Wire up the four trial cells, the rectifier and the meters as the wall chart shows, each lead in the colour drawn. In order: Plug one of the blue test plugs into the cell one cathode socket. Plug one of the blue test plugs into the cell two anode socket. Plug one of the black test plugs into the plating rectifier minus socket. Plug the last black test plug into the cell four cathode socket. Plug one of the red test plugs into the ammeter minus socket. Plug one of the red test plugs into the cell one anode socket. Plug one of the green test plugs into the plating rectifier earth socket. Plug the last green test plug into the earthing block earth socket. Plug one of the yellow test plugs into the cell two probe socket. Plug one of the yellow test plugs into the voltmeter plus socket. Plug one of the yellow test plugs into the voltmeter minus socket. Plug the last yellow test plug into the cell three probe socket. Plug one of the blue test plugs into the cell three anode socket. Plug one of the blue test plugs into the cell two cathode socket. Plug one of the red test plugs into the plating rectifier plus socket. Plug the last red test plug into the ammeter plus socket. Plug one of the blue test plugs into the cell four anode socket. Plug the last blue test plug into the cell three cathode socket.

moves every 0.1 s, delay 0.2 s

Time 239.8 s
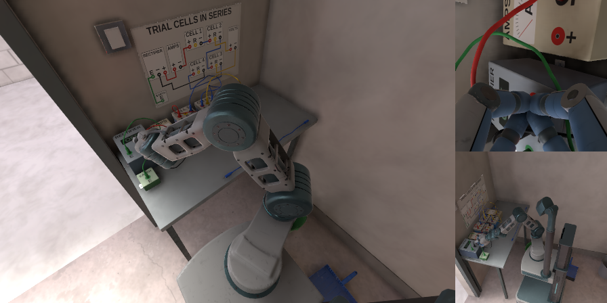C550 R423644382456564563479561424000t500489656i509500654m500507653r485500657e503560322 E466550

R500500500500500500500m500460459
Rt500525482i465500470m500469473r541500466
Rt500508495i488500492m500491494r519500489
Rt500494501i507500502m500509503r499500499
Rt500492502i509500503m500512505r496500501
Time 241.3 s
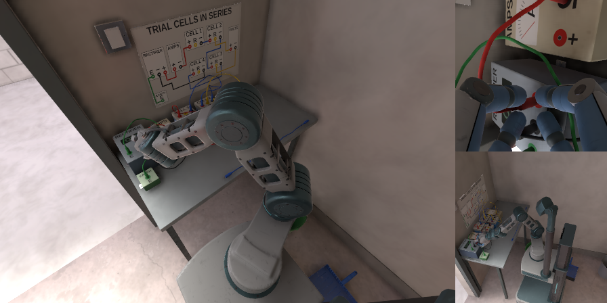C550 R424642381456564563478560423025t500480657i520500658m500524658r478500658e505559321 E466550

R515477485485519510500m500493498r503500499
R517477488482524511500m500493498r504500499
R521482495480529512500m500495499
R527488503479533513500
R531493510480536514500e514499501
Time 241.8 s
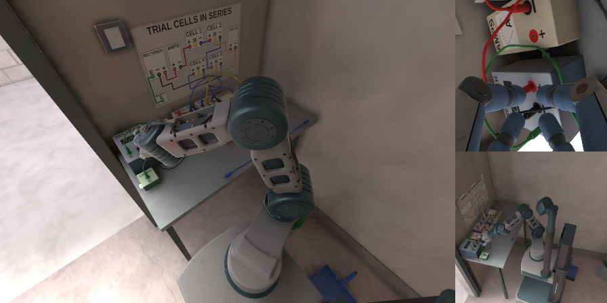C550 R431633373463572559450539422026t500479657i521500657m500524658r477500658e515554317 E466550

R533497515481537513500e512502502
R535501518482537511500
R535502520484538510500
R535504521486539510500
R536506521488540509500
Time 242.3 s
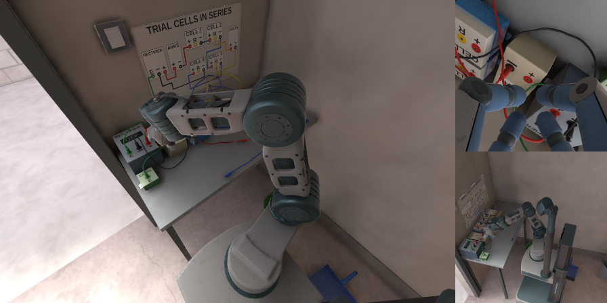C550 R446629377479584551409502458024t500479657i521500657m500522657r479500657e522553319 E466550

R536506521490540507500
R536507521491541506500
R536508521493541505500
R536509521494541504500
R535510521496542503500e491512518
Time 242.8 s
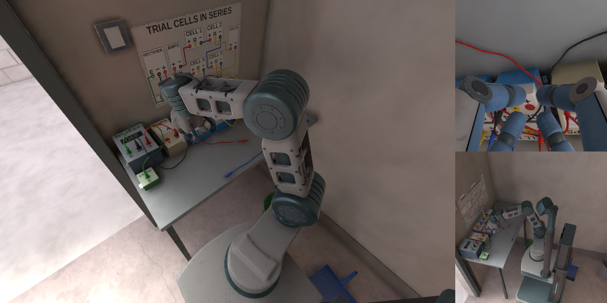C550 R468633389499593537409484538024t500479657i521500657m500522657r479500657e522554324 E466550

R535511521498542501500e490513519
R535512520500542500500e489512521
R534512520501542499500e488513524
R534514520503542498500e487516525
R534515519505541497500
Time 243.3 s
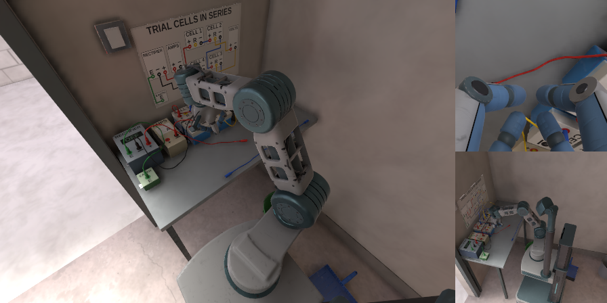C550 R487638400519595524463485592024t500479657i521500657m500522657r479500657e518560334 E466550

R532516518506538496500
R529518515506534495500
R525521511506528495500
R521523507505522495500
R516521504504515497500
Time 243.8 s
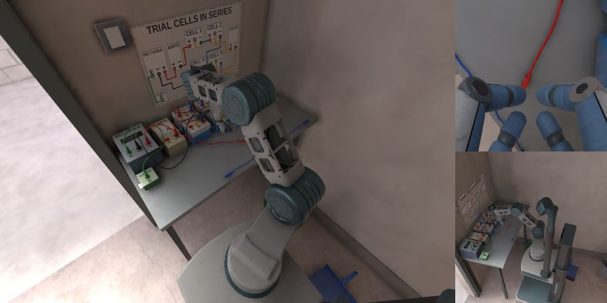C550 R505646410536593511532477592024t500479657i521500657m500522657r479500657e512568347 E466550

R510517502503510498500
R505509500
hold
R500500500
R500500500500500500500
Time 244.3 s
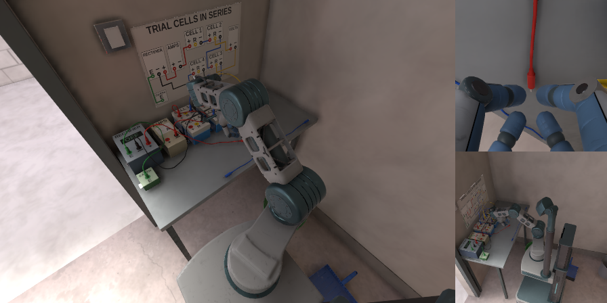C550 R512655412543590506554469579024t500479657i521500657m500522657r479500657e510574353 E466550

R501500500
R504501501
R509503501
R513505501e509504499
R513507502e509507499
R509510501e507506499
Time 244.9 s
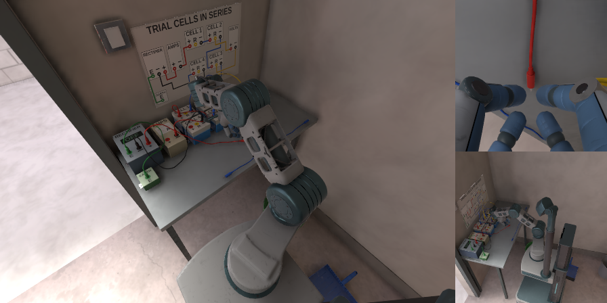C550 R514656412543590506554469579024t500479657i521500657m500522657r479500657e512574353 E466550

R504513501
R501514500
R500515500
R500512500
R500510500t500504500i495500500m500495500r505500500
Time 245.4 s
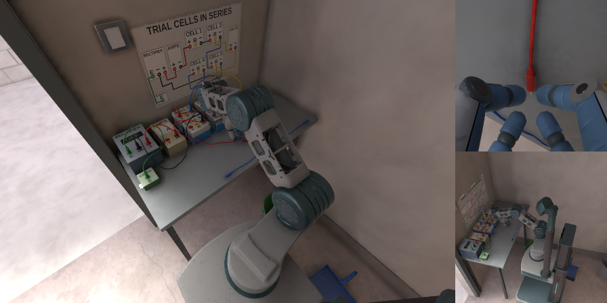C550 R518662413543590506554469579024t500479657i521500657m500522657r479500657e514578353 E466550

R500507500
R500505500t500504500i495500500m500495500r505500500
R500503500t500501500i497500499m500498499r502500499
R500502500t500505498i491500496m500491496r509500496
R500502500t500502499i496500498m500496498r503500498
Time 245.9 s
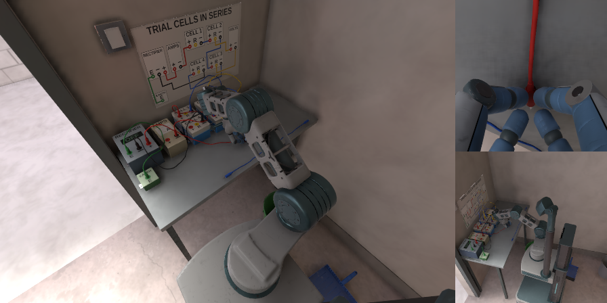C550 R518667413543590506554469579015t500483657i516500658m500517657r483500657e514581353 E466550

R500502500t500505497i492500496m500492496r508500496
R500502500t500506497i490500495m500491496r508500496
R500503500t500507497i488500494m500490495r510500495
R500504500t500509496i486500492m500489494r511500494
R501505500t500510495i484500491m500487493r512500493
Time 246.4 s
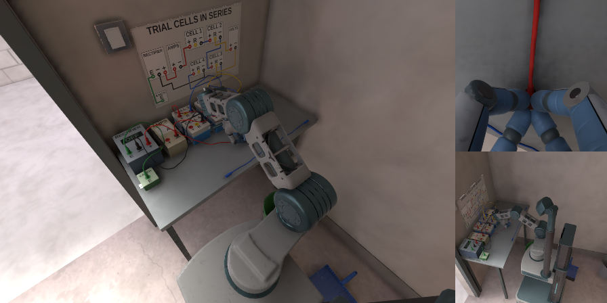C550 R518668413543590506554469579007t500485656i513500656m500511655r489500654e514581353 E466550

Rt500511494i482500489m500486491r514500492
hold
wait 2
R501504500500500499500
hold
hold
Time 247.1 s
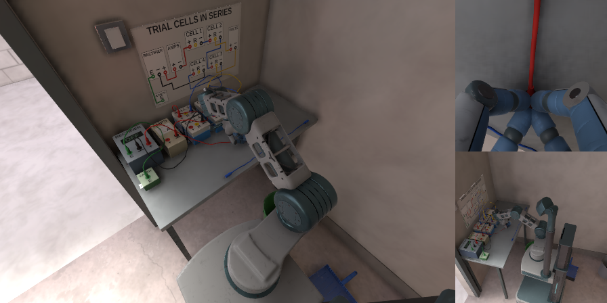C550 R518669413543590506554469578005t500486656i512500656m500510654r491500654e515581354 E466550

R501503500
R501500500
R501497500
R500494500
R500493500
hold
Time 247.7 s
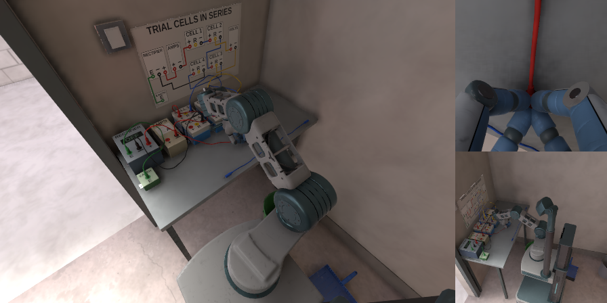C550 R518668413544590506554469579005t500486656i513500656m500510654r491500654e514581353 E466550

hold
hold
R499492500t500519489i471500480m500475483r524500483
R499483500500500501500t500528480i459500464m500463467r536500468
R498474498501501503500t500529479i458500463m500462466r537500467
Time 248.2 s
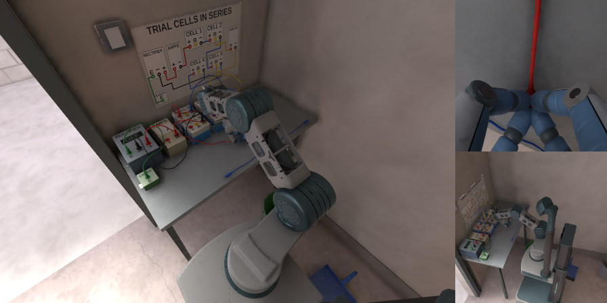C550 R519666413544590506553469578005t500486656i513500656m500510654r491500654e514580353 E466550

R496467495503502505500i458500462r536500467
R490461491505503508500t500527480i460500465m500465469r534500470
R484456486506504512500t500522485i466500474m500471477r528500478
R479452481507505516500t500517490i473500481m500478484r521500485e525481462
R475449476508507520500t500516491i475500483m500480486r519500487e530485455
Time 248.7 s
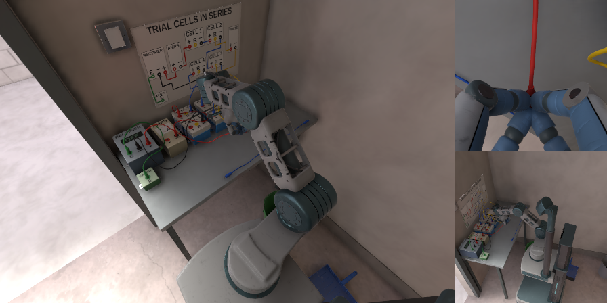C550 R516652411537592509558470576004t500486656i512500656m500509654r492500653e518571347 E466550

R470452472509508523500t500519489i470500479m500475482r524500483
R465458469509508524500t500522486i466500474m500471477r528500478
R460468466508507524500t500525483i463500470m500467473r532500474e528488447
R454477463507507525500t500528480i459500465m500464468r535500469e527479451
R450489461506507526500t500529479i458500462m500463466r536500467e525475458
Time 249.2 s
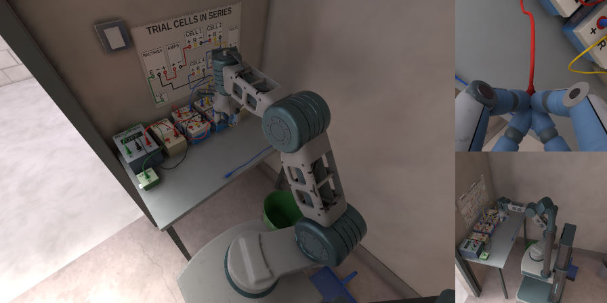C550 R501628398504598521575483564004t500486656i512500656m500509654r492500654e533564323 E466550

R448498462505507527500e521477467
R444507474504507529500e514484483
R441513489504507530500e505491500
R443519508503506529500e493501516
R447522521503505527500
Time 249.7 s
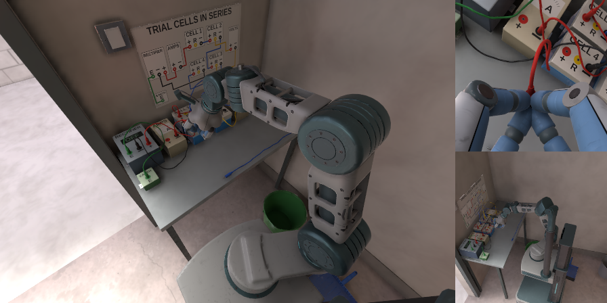C550 R471623380461585535584517551004t500486656i512500656m500509654r492500653e544553305 E466550

R455524527502504524500
R461525528502504521500
R469526525501503518500
R475527519501502515500
R483526514501501511500
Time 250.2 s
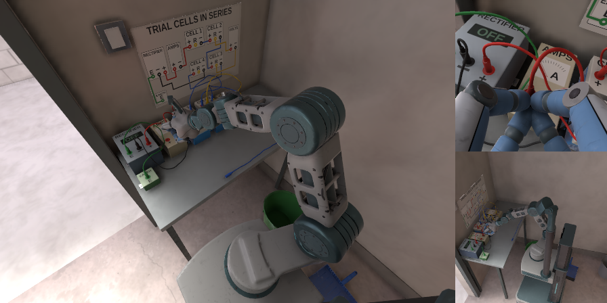C550 R445634391433561542574550545004t500486656i512500656m500509654r492500653e535558317 E466550

R489525508501501507500
R493521505501501505500
R496515503t500527480i460500465m500465469r534500470
R498508502500500502500t500522485i466500474m500471477r528500478
Rt500517490i473500481m500478484r521500485
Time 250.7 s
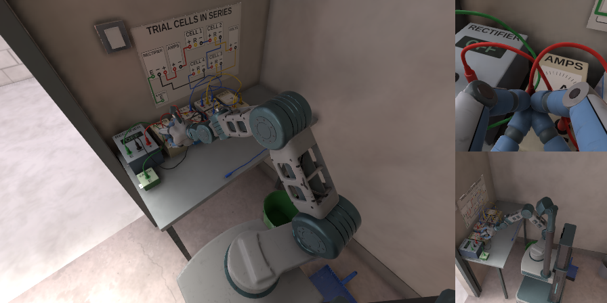C550 R438645396425550544566560544004t500486656i512500656m500509654r492500653e527567328 E466550

Rt500513493i480500487m500484490r514500490
hold
R500500500501500500500r515500490
R500501500503500498500
R500503500504500497500i478500486m500482488r517500489
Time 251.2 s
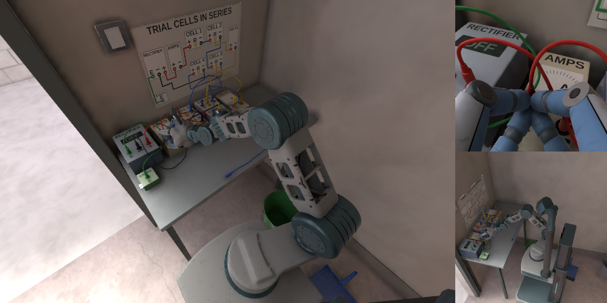C550 R438646396425549544565561544005t500486656i512500656m500510654r491500654e526569330 E466550

R500504500503500498500t500514492i477500485m500481487r518500488
R500504500t500515492i476500485m500480487r519500488
R500503500t500516491i475500484m500479486r520500487
R500503500i474500482m500479485r520500486
Rt500517490m500478484r521500485
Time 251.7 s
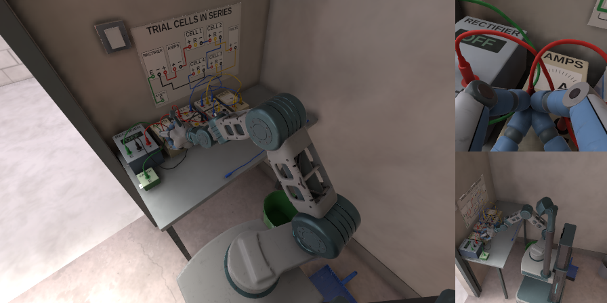C550 R438648396426549546567557547004t500486656i512500656m500509654r491500654e525569329 E466550

R500502501
R500502500
R500502500
hold
Rt500513493i479500487m500484490r515500490
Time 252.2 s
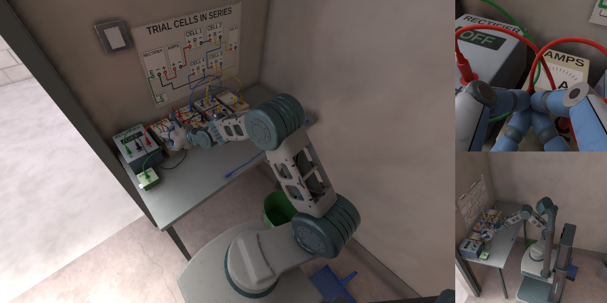C550 R438649396426549546567557547004t500486656i512500656m500509654r492500653e525569330 E466550

hold
hold
hold
hold
R500500500497500495500
R500499499494501490500t500515491i476500484m500480487r518500488
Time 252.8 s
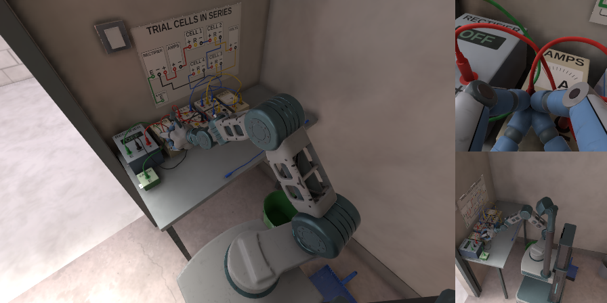C550 R438649396426549546567557547005t500486656i512500656m500510654r491500654e525570330 E466550

R501498498493501488500t500516491m500480486r519500487
R502499498493501488500i475500484
hold
R501503500498500497500e499503500
R502506499t500520487i470500478m500474481r524500482
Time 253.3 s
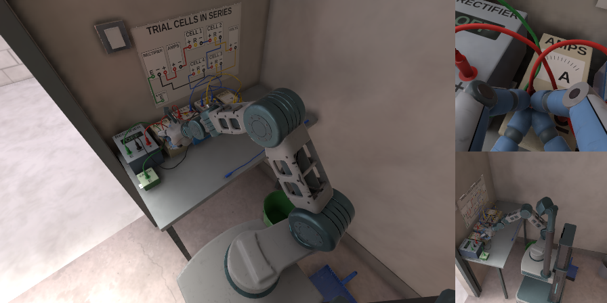C550 R438649396436564542577550541005t500486656i513500656m500509654r492500654e524566329 E466550

R502509499t500524484i465500472m500470476r529500477
R501509499t500527482i461500467m500465471r533500472
R501509499t500530478i457500461m500462465r537500466
R502508499t500533474i454500454m500459459r540500460
R501508499t500534472i452500451m500457456r541500457
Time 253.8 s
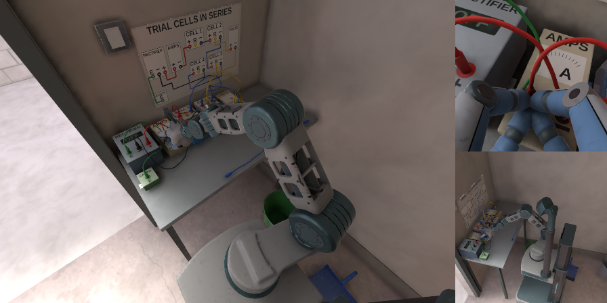C550 R438650396436565542577549541004t500486656i512500656m500509654r492500653e524567329 E466550

Rr541500458
hold
R501505499
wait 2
R501507499
R501508499
R501506499
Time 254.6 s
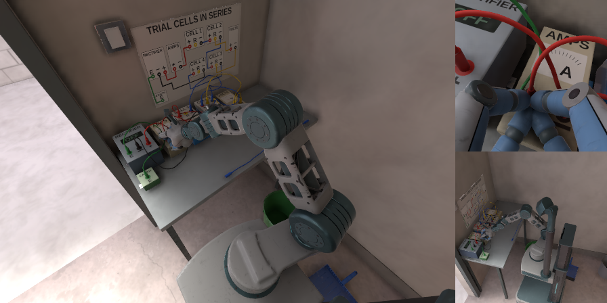C550 R438651396436565542577549541004t500486656i512500656m500509654r493500653e523567330 E466550

R501503499500500499500
R500501500
R500500500t500534473i453500452m500458457r540500459
Rt500527482i461500467m500466471r531500473
Rt500510495i484500490m500489493r509500494
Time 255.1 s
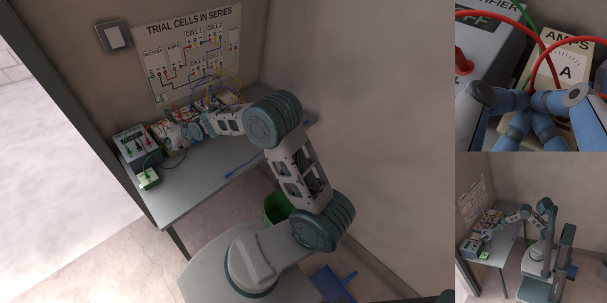C550 R438651396436565542577549541004t500486656i512500656m500509654r493500653e523567329 E466550

R500499500t500497501i504500500m500507502r491500503
R500498500t500495502i507500501m500509503r489500504
R500496500t500495502i507500502
R500495500t500493502i510500502m500507502r492500502
R505494497501499500500t500494501i506500501
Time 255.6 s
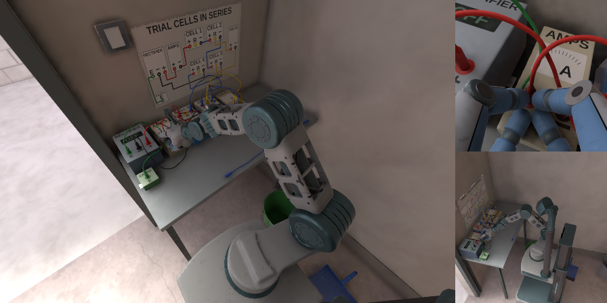C550 R439651396437565542577549541014t500483657i516500656m500516656r485500656e524567329 E466550

R512491493501498498500t500498500i502500500
R518485490504493495500t500501499
R520481488506487490500
R522478488509481486500
R523476489511476484500
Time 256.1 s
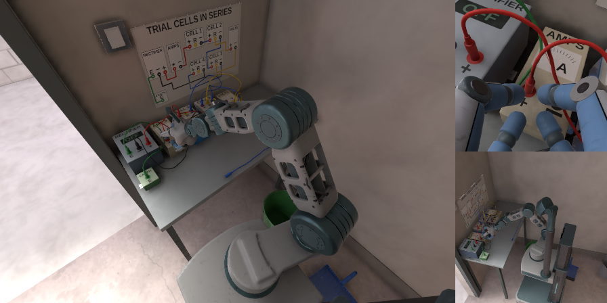C550 R444646392437566540576543549024t500478658i522500658m500521658r479500657e528563326 E466550

R529479490512470482500
R536484490512467481500
R541490491513465483500
R543494492512463484500e518500497
R545497493511462485500
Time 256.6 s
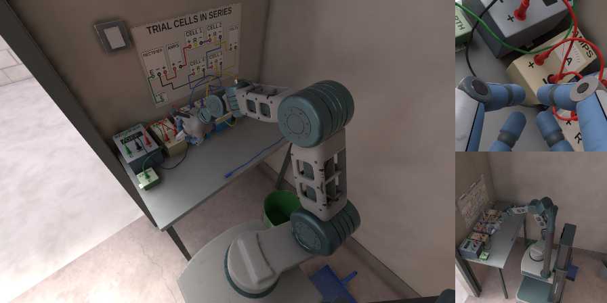C550 R460635386442577526549508587024t500478657i522500658m500521658r479500657e539556320 E466550

R546500493511461487500
R545503493510461489500
R545504493510460491500
R545506493509459493500
R546507493508459494500
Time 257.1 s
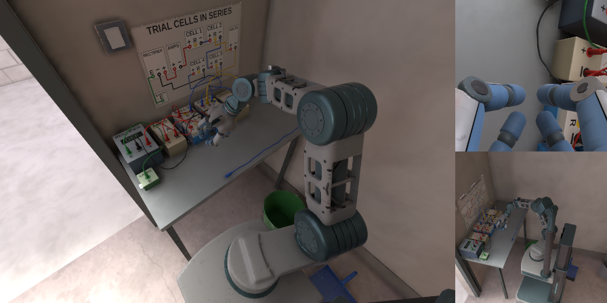C550 R482635382449586508488484598024t500478657i522500658m500521658r479500657e548556320 E466550

R545509493507459496500e513512517
R542511492506459498500e513516518
R536515492505462499500
R528517492504466501500
R515522492503472502500
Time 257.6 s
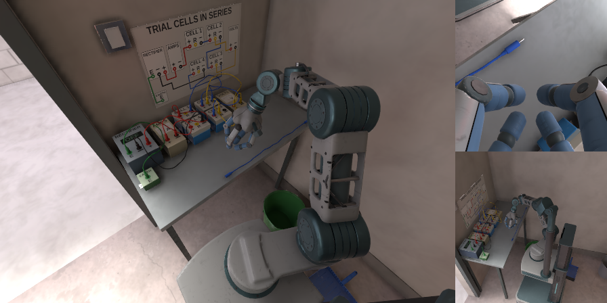C550 R507639378460590485420473554024t500478657i522500658m500521658r479500657e554561327 E466550

R503525491502478501500
R495522492501484501500
R494517494500490501500
R496510497
hold
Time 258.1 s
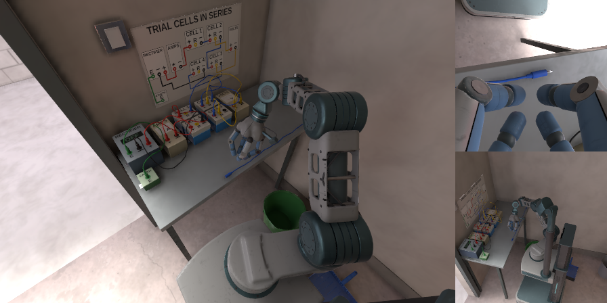C550 R512650373466590473406469517024t500478657i522500658m500521658r479500657e555567333 E466550

hold
hold
R496502497
R491505493
R487507489
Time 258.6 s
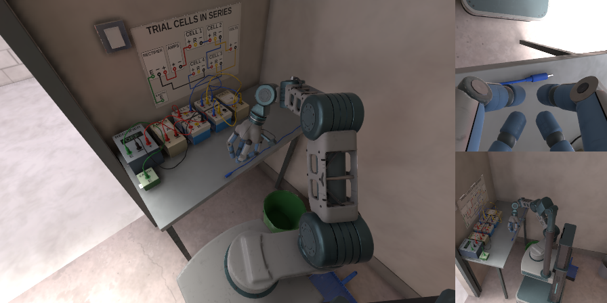C550 R511652372466590472406469514024t500478657i522500658m500521658r479500657e555568334 E466550

R486508488501499500500
R485510488
R485511488
R489513491e493506496
R494514495
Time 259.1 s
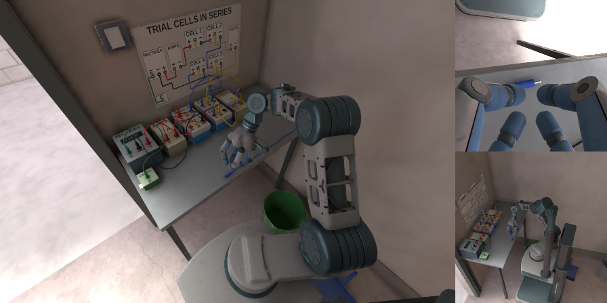C550 R504657367466590472406469513024t500478657i522500658m500521658r479500657e551568330 E466550

R498515498
R500515500
R500513500
R500510500t500505500i495500500m500495500r504500500
R500507500
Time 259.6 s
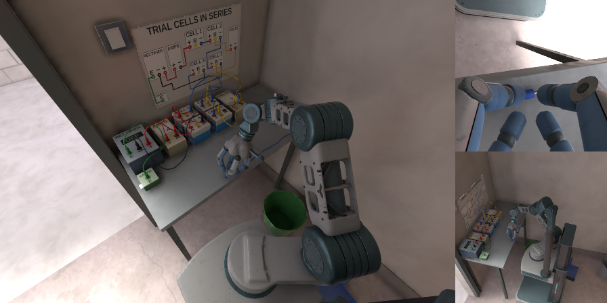C550 R502665365466590472406469513024t500478657i522500658m500521658r479500657e549572329 E466550

R500505500t500505500i495500500m500495500r504500500
R500503500t500501500i498500500m500499500
R500502500t500504498i494500497m500493497r506500497
R500502500t500508496i487500493m500486493r513500494
R500502500t500509495i485500492m500485492r514500493
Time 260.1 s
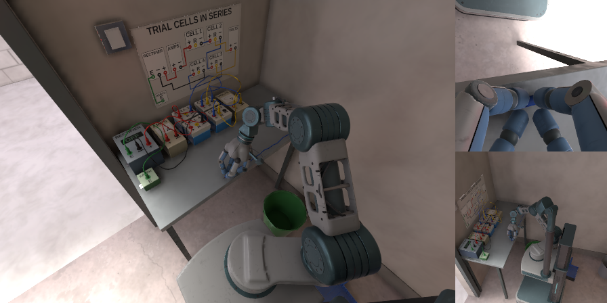C550 R502668365466590472406469513013t500484657i517500658m500516658r483500657e549573330 E466550

R500502500t500505498i493500497m500493496r509500496
R500503500t500507497i492500496m500492496r511500495
R500504500i491500495m500491495r512500494
R500505500t500508496i489500494m500489494r513500493
Rt500510495i487500492m500487492r515500491
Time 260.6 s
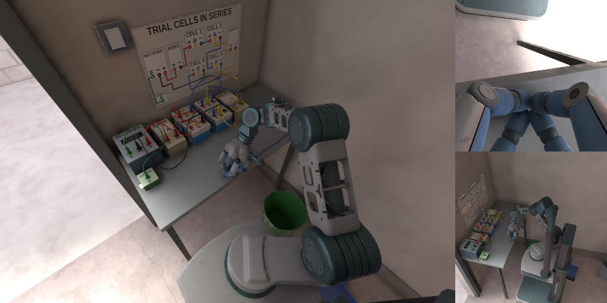C550 R502669365466590473406469513004t500487656i511500655m500510655r486500656e548573330 E466550

R500504499t500511494i485500491m500486491r517500490
hold
hold
hold
hold
hold
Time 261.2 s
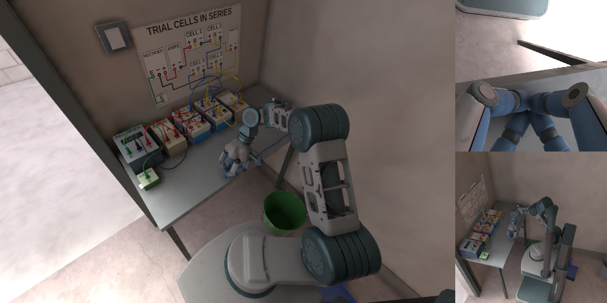C550 R502669365466590473406469513003t500487656i510500654m500509654r487500655e548573330 E466550

R500502499
R500500499
R500497499
R500494500
R500493500
hold
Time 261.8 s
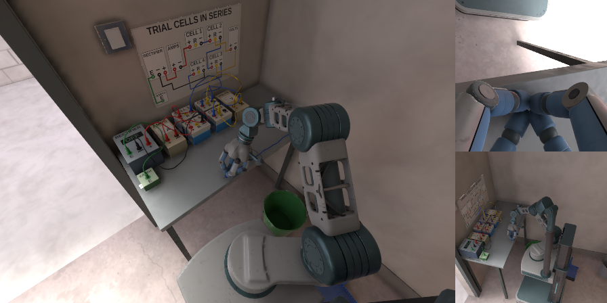C550 R502668364466590472406469513003t500487656i510500654m500509654r487500656e548573330 E466550

hold
hold
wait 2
R500492500t500514492i481500488m500481488r522500487
R500483501502499500500t500523484i468500475m500469475r535500473
R498475502505497501500t500528479i462500466m500463466r541500464
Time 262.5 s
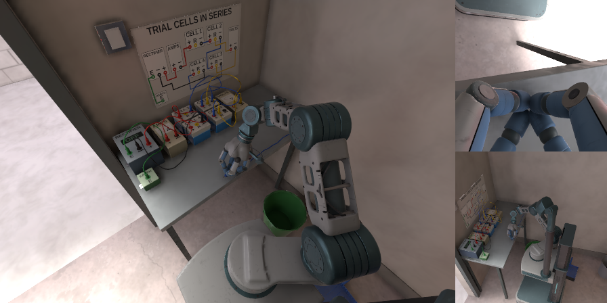C550 R502667364466590472406469513003t500487656i510500654m500509654r487500656e549572330 E466550

R495471504508495501500t500529479m500463466
R490471511514492502500i463500466e498489478
R485474517520490502500
R481477520524487502500
R478479523527486501500
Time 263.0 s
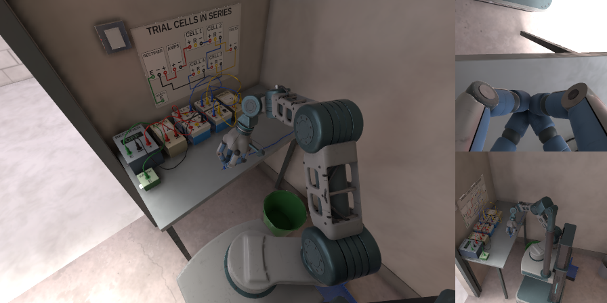C550 R499654367466592482406466502002t500487656i509500654m500508654r487500655e549566323 E466550

R477482525528485499500e491484478
R477483525528485497500e493481485
R477486526528486496500e492485489
R477487527529486495500e492489492
R476488526529486493500e491491498
